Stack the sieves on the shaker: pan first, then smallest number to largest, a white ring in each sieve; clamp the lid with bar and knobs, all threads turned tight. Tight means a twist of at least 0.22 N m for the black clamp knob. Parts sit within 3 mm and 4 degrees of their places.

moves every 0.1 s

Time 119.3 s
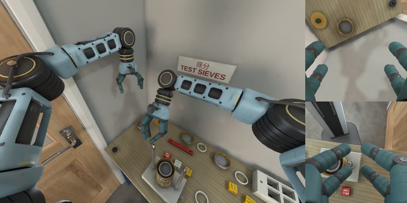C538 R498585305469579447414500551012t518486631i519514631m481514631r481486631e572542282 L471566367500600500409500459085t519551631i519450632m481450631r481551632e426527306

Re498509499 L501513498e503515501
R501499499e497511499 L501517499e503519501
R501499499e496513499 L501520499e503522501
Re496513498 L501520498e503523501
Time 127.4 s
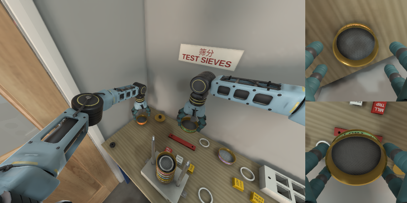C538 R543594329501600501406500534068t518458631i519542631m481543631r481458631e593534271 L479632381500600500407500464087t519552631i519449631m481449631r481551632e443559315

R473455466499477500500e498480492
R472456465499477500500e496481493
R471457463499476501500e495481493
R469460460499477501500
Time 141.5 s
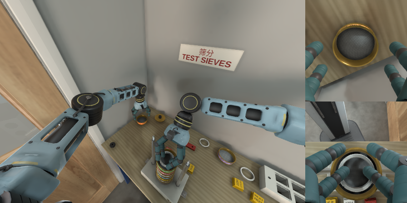C538 R512598291461579452422500563027t519479631i519522631m481518630r481482630e595545273 L479632381500600500407500464087t519552631i519449631m481449631r481551632e443559315

Rm500540500r500460500
Rm500541500
Rr500459500
Rm500542499r500458499
Rm500543499r500457499
Rm500544499r500456499
Rm500545499
R501500499m500546498r500455498
Rm500547498r500454498
Rr500453498
hold
Rm500548498
R500501498r500452498 L500504498
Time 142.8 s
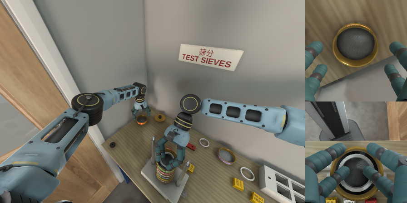C538 R512598291461579452422500563027t519479631i519522631m481518630r481482630e595545273 L479632381500600500407500464087t519552631i519449631m481449631r481551632e443559315

R500503498 L500514499
R500505499 L500521500
R500507499 L500523500
R500506499 L500520499500500500500
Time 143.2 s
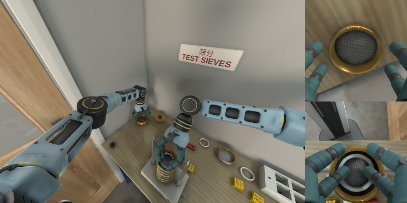C538 R512600291461579452422500563027t519479631i519522631m481518630r481482630e595546274 L479638382500600500407500464087t519552631i519449631m481449631r481551632e446564315

L500516498
L500510498
L500505498
hold
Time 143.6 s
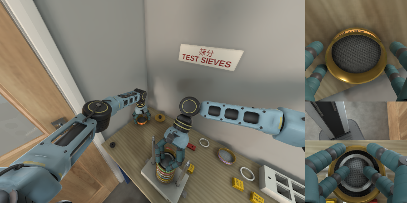C538 R512601291461579452422500563027t519479631i519522631m481518630r481482630e595546274 L479643382500600500407500464087t519552631i519449631m481449631r481551632e449567314

hold
hold
Rt500506500i500494500m500509504r500491504 Lt500489500i500506500m500506500r500490499
Rm500501502r500500502
Rt500506500i500494500m500498501r500502501 Lt500495500i500506501r500496500
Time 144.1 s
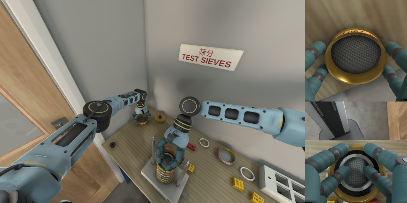C538 R512601291461579452422500563017t519484631i519517631m481517631r481483631e595546274 L479643382500600500407500464073t519543631i519453631m481453631r481543631e449567314

R500501499t500503499i500496499m500497499r500503499 Lt500497500i500506500m500506500r500496500
Rt500506498i500491497m500490497r500509497 Lt500499500i500501500m500501500r500499500
Rt500501500i500499500m500498500r500502500 Lt500495500i500507500m500507501r500492500
Lt500490499i500514500m500514500r500485499
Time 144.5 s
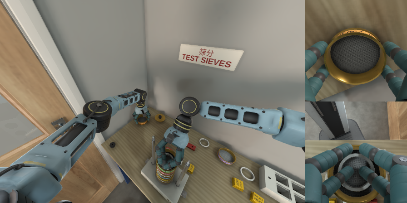C538 R512601291461579452422500563010t519487631i519513631m481513631r481487631e595546274 L479643382500600500407500464069t519541631i519456631m481456631r481542631e449567314

Lt500488499i500519499m500519499r500481498
R500494499 L499492497
R500485499t500499500r500499500 L499479497t500490499i500516499m500517499r500484498
R500476499 L500463496t500492500i500514500m500514500r500486500e488475504
R500473498 L501450494500501500500t500493500i500512500m500512500r500488500
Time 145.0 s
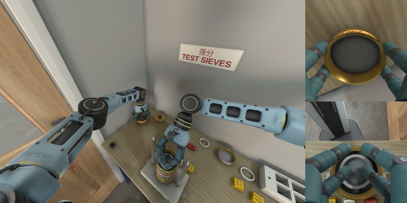C538 R512597291461579452422500563012t519486631i519514631m481514631r481486631e595545273 L479637381500600500407500464068t519540631i519456631m481456631r481541631e445563315

R500477498 L504444486t499494500i500511500m500511500r500490500
R501487498 L508443477
L509454475499501500500t499493500i500513500m500513500r500487499
L506473483t500492500i500515500m500515500r500486499
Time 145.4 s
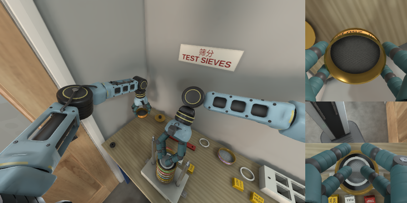C538 R512591291461579452422500563012t519486631i519514631m481514631r481486631e595542273 L482619376500600501406500465068t519541631i519456631m481456631r481541631e436550315

R500500499 Lt500491499i500515499m500515499
Li500516499m500516499r500484498
Lt500490499
Li500515499
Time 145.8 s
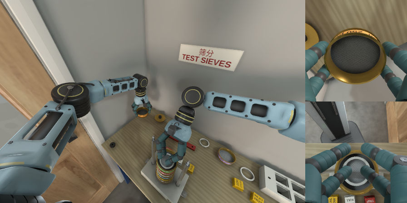C538 R512591291461579452422500563012t519486631i519514631m481514631r481486631e595543273 L482616374500600500406499465068t519541631i519457631m481456631r481541631e435549314

R500492498t500503499i500496499m500496499r500503499e499495499 L502493493t500492500i500514499m500514499r500486499
R500478498t500506498i500491497m500491497r500509497e498489498 L505484484t500493500i500512499m500513499r500487499e493488497
R503462499t500502499i500497499m500496499r500503499e499484496 L510473473m500512499r500488499e487480494
R507449499t500505498i500493497m500493497r500508497e500481494 L513464464500501500500i500511500
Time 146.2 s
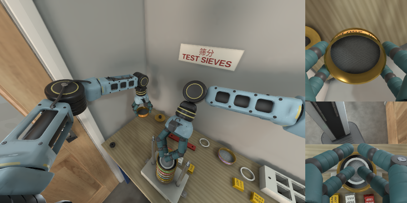C538 R512585290461579452422500563003t519490630i519509629m481508630r481491629e595539272 L484611370500600500406500465068t519541631i519456631m481456631r481541631e433545313

R520450499500503500500t500498502i500504502m500504502r500497502e510481486 L516458458500502500500t499493500m500511500
R538460500500509500500t500498502r500496502 L517454455r500489500
R554475501500515500500m500505502 L518453453t499494500
R565490502499519500500t500499500 L519452452499502500500
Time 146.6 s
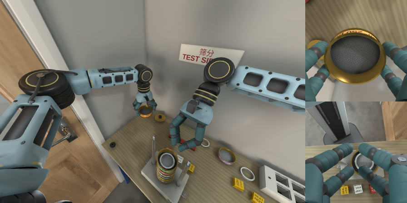C538 R523570291457579456428500570007t519488631i519512631m481511631r481489631e603534264 L490596355500600501406500467068t519541631i519456631m481456631r481541631e428536310

R568502502499521500500i500501500e543512453 L519453452t500492499i500514499m500514499r500487499
R567511502499523500500e539514450 L519454452499502500500i500515499m500515499r500485498e501476491
R564518501500523500500 L519457450t500491499m500516499e504476491
R560523501500523499500 L519461447499502500500t500492500i500514500m500514500r500486499e506477491
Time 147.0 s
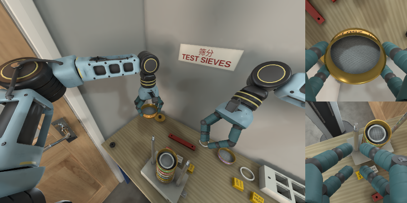C538 R546572293445578469450499587008t519488631i519512631m481512631r481488631e618539246 L496580338500600501405500469068t519541631i519457631m481456631r481541631e426528307

R556528501500523499500 L521467443t500493500i500512499m500512499r500488499
R552533501500524499500 L522474441499502500500t500494500i500511500m500511500r500489500
R549537501500524499500 L523481439i500510500m500510500r500490500
R547538501500523499500 L523488437499502500500e517483494
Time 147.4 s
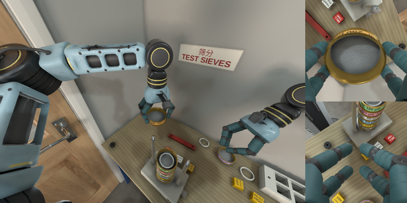C538 R566583294439578487478499597009t519488631i519513631m481512631r481488631e625547230 L504570318500600501404500470068t519541631i519456631m481456631r481541631e429521304

R546538501499523499500 L523498437e519485495
R545538500500523499500 L522510440i500511499m500511499r500488499e522488496
R544539500500524499500 L517525451
R544539501500524499500 L511538467m500512499
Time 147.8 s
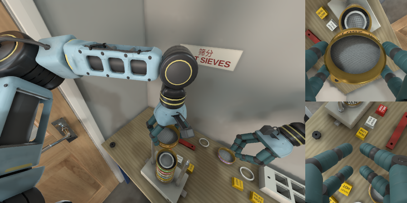C538 R582597296437578504506500600009t519488631i519513631m481512631r481488631e626553217 L512573298499600501404499472068t519541631i519456631m481456631r481541631e436516303

R545539502500523499500 L505545483i500511500m500511500
R546540502500523499500 L501545493i500510500m500510500r500490499
R547541501500523499500 L499538498t499495500i500509500m500509500e506511507
R548542501500523499500 L499531498r500491500
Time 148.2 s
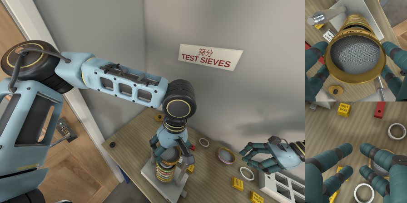C538 R599612297441578521535501594009t519488631i519513631m481512631r481488631e626557209 L514588293499600500404499472068t519541631i519456631m481456631r481541631e439521306

R544543500500521498500 L499521498m500509500
R535544500500519498500 L499511498
R523541500500516499500 Lt500494500i500510500m500510500r500489500
R512537500500513499500 L498500500t500493500i500511500m500511500
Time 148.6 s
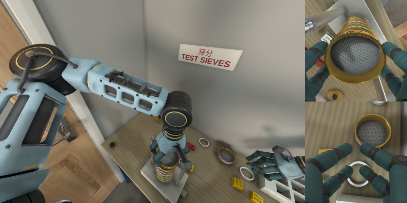C538 R613627297448578534556501583009t519488631i519513631m481513631r481488631e625558208 L514594293500600500404499472068t518541631i519456631m481456631r481542631e440522307

R504527500501509499500 Li500512500r500488499
hold
hold
R498500499 Lt500494500i500511500r500489499
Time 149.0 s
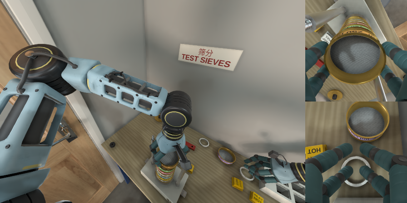C538 R615635298452578539563500578009t519488631i519513631m481513631r481488631e626559208 L513594293500600500404500472068t519541631i519456631m481456631r481541631e440522307

hold
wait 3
R498498500 L498500500
R497498500
hold
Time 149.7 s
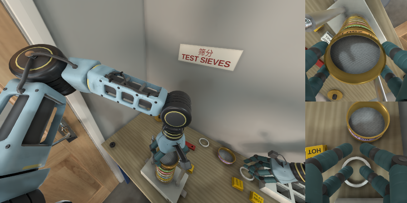C538 R614635298452579539563500578009t519488631i519513631m481513631r481488631e626559208 L513594294500600500404500472068t519541631i519456631m481456631r481541631e440522307

hold
hold
R500507499 L498501499
R500515499 L497503499
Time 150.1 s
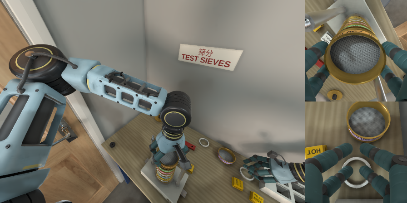C538 R614636298452578539562500578009t519488631i519513631m481513631r481488631e626559209 L513594294500600500404500472068t519541631i519456631m481456631r481541631e440522307

R500519500499500500500 L497507499
R500517499499500499500 L498509499
R499514499 L498508499
R500511499 L499506499
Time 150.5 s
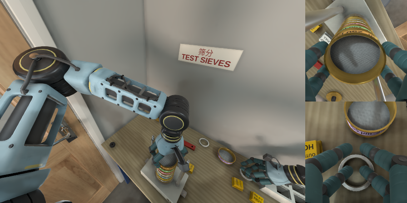C538 R615642298452579538562500578009t519488631i519513631m481513631r481488631e626560212 L513597293500600500404500472068t519541631i519456631m481456631r481541631e440524308

R499506499 L499503499
hold
hold
Rt500494500i500506500m500506500r500494500 Lt500495500i500508500m500508500r500492500
Rt500490500i500509500m500511500r500488500 Lt500498500i500503500m500503500r500497500
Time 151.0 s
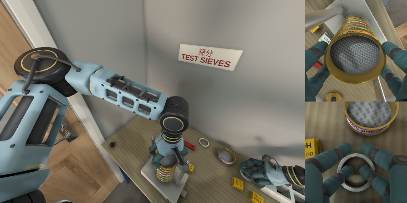C538 R615643298452579538562500578011t519487631i519513631m481513631r481487631e626560212 L513598294500600500404500472068t519541631i519456631m481456631r481541631e440524308

Rm500513500r500487500 Lt500501500i500499500m500499500r500501500
Rt500495500m500512500r500488500 Lt500503500i500497500m500497500r500503500
Rm500512501r500489501 Lt500505500i500495500m500495500r500505500
Rm500512501r500488501 Lt500510500i500492500m500492500r500509500
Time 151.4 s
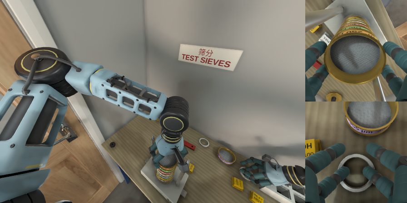C538 R615643298452579538562500578027t519478631i519521631m481518629r481482629e626560213 L513598294500600500404500472074t519544631i519453631m481453631r481544631e440524308

Rm500513502r500488502 Lt500507500i500494500m500494500r500507500
Rr500487502 Li500498500m500498500
R499498500m500514503r500486503 L499498499
R499487500m500515503 L499490499
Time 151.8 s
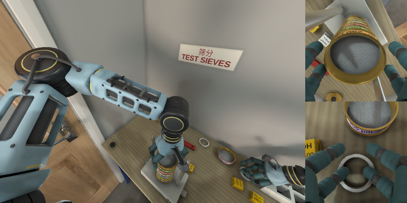C538 R615643298452579538562500578027t519478631i519521631m481518629r481482629e626560212 L513598293500600500404500472086t519551631i519449631m481448631r481551631e440524308

R499472500500499500500m500516504r500485504 L499480500m500501500
R496456499500495500500r500484504 L498474500
R491447498500490500500m500517504 L498474499e496490494
R480445498500485500500r500482503 L498482499
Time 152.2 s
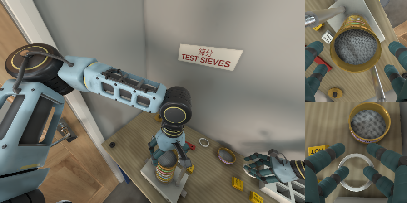C538 R614630298451579536558500581027t519478631i519521631m481518630r481482630e626559208 L513590294500600500404500472085t519551631i519449631m481449631r481551631e438521306

R472449499500482501500m500518503r500482503
R477465499500486501500m500519503r500481503
Rm500520503r500480503
Rr500479503
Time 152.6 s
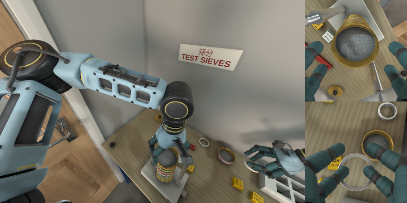C538 R606617297445579527544500590027t519478631i519521631m481518630r481482630e626557208 L513588294500600500404500472085t519551631i519449631m481449631r481551631e438520306

Rm500521503
R498499499m500522503r500478503
R498499499m500523503r500477503
R496498499500499500500 L498498499
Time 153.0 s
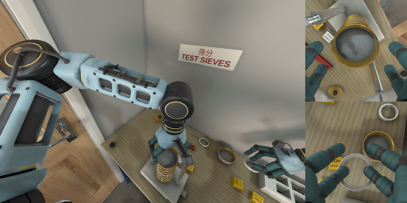C538 R606617297445579527544500590027t519478631i519521631m481518630r481482630e626557208 L513588294500600500404500472085t519551631i519449631m481449631r481551631e438520306

R489491499500496500500m500524503r500476503 L499487499
R478482499500492500500m500525503r500475503 L499474500
R467472498500488500500m500526503r500474503 L497461505
R460466497500484500500 L494455511
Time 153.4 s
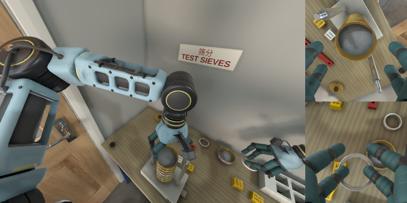C538 R600611297443579522536500593027t519478631i519521631m481518630r481482630e626557209 L513580294500600500404500472085t519551631i519449631m481449631r481551631e437518305

R456463497500481500500m500527503r500473503 L490460527e489494494
R454462497500479500500m500528502r500472502 L486471541e487500498
R454462498500478500500m500529502 L483484553e487506502
R455462498500478500500r500471502 L481493558e489510505
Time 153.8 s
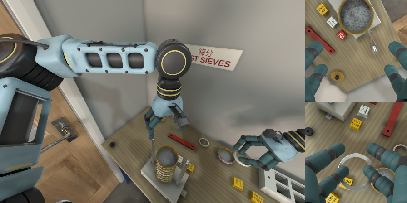C538 R584598296439579508512500599027t519478631i519521631m481518631r481482631e626555216 L509569307500600499404500472085t519551631i519449631m481449631r481551631e432518304

R456464498500478501500m500530502r500470502 L480498559e491511505
R456464498500478501500m500531502r500469502 L480499559
R457465497500478501500m500532501 L481498558
R457466497500478500500r500468501 L481497557
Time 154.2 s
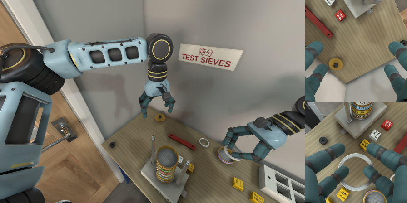C538 R569585295439579491485500599027t519478631i519521631m481518631r481482631e625551227 L503568328500600499404500472085t519551631i519449631m481449631r481551631e430522305

R456468497500478500500m500533501r500467501e488482542 L482497552
R453470497500478501500m500534501 L484497546
R450474497500478501500m500535501r500466501 L487497538
R448477496500478501500r500465501 L490498530
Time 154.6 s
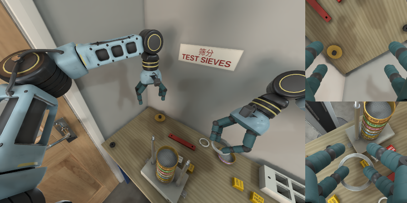C538 R553574294444579475459500591027t519478631i519521631m481518631r481482631e621544242 L497566345500600498404500472085t519551631i519449631m481449631r481551631e432525307

R445482496500478501500m500536500 L493499518
R443486496500479501500m500537500r500464500e467485547 L496499508502500500500
R439491496499479501500m500538500r500463500e461486547
R438496495500480500500 Le502497499
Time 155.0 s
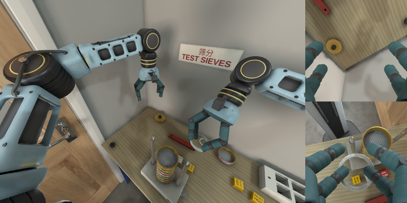C538 R533569292453579460435500576027t519478631i519521631m481518630r481482630e609539259 L496566350500600500404500472085t519551631i519449631m481449631r481551631e433526307

R440507495500483500500m500539500r500462500
R446519496500486501500r500461500
R462532497m500540500r500460500
R478540498501497501500m500541499r500459499 L501500498
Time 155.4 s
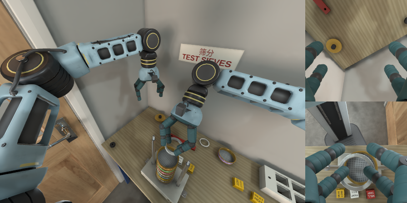C538 R514574291462579451422501563027t519478631i519521631m481518630r481482630e596539272 L496566350500600500404500472085t519551631i519449631m481449631r481551631e434525307

R492542498501500501500e497515506
R498539499m500542499r500458499
R501532499m500543499r500457499
R501525499
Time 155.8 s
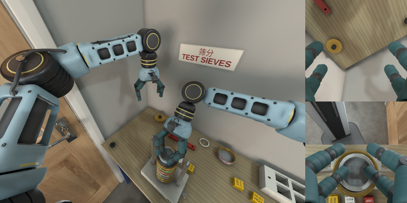C538 R511588291462579451422500562027t519478631i519521631m481518630r481482630e595545274 L496566350500600500404500472085t519551631i519449631m481449631r481551631e433525307

R501515499m500544498r500456498
R500507499m500545498r500455498
Rm500546498r500454498
hold
Rm500547498
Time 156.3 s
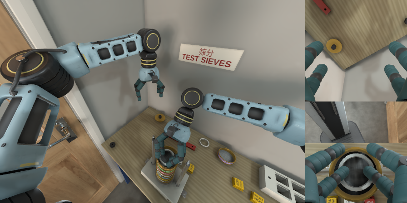C538 R511592291461579452422500562027t519478631i519521631m481518630r481482630e595547274 L496566350500600500404500472085t519551631i519449631m481449631r481551631e433525307

Rr500453498
hold
R501500499
R502500498 L501499498
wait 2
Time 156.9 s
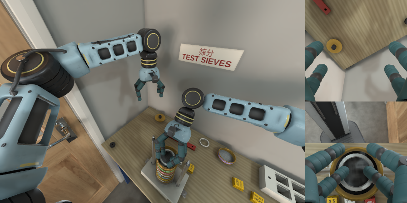C538 R512592290461579452422500563027t519478631i519521631m481518630r481482630e596547273 L496566350500600500404500472085t519551631i519449631m481449631r481551631e434525307

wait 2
R500502500
R500505500
R501507500
R501507499
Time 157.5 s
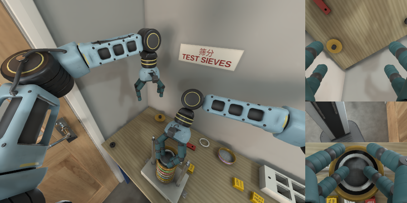C538 R512594291461579452422500562027t519478631i519521631m481518630r481482630e596548274 L496566350500600500404500472085t519551631i519449631m481449631r481551631e434525307

R500505499
hold
Rr500452498
hold
R500501499
Rt500505500i500495500m500520504r500480504
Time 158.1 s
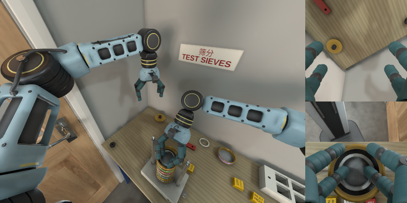C538 R512595291461579452422500563027t519478631i519521631m481518630r481482630e596548274 L496566350500600500404500472085t519551631i519449631m481449631r481551631e434525307

Rm500503502r500497502
Rt500505500i500495500m500499501r500502501
Rt500501500i500498500r500501500
Rt500504499i500493498m500493498r500507498
